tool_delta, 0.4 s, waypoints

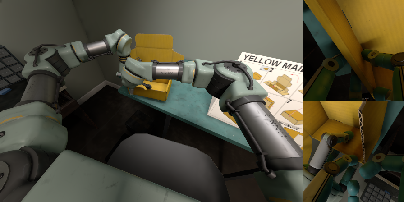R -123 358 454, -29 70 65, -78 23 -59, 10, tips 0 1 146, 16 9 108, -17 9 108. L -132 405 499, 1 100 1, 96 -1 -30, 7, tips 0 23 143, 5 3 147, -5 3 147. Base. Head 17 49. Camera 440, 0 75 66, 100 0 0

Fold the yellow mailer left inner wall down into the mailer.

R503499508500501501500t500497502i499499500m500500500 L500500516501499500530t500488494i467513471m534514471 B500500500
